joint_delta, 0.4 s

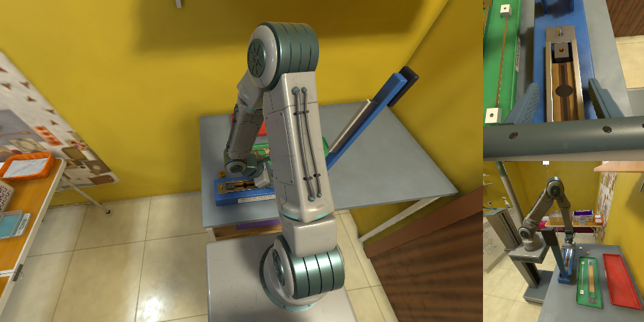R joints -3 39 16 136 -72 56 -3, 379 -53 82, 0 -70 -71, -100 0 0, 62. Torso joints 578. Base. Head -8 54. Camera -4 140 760, 58 -8 -81, -14 -99 0

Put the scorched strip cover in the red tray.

R500500500500500500500471 B500500500
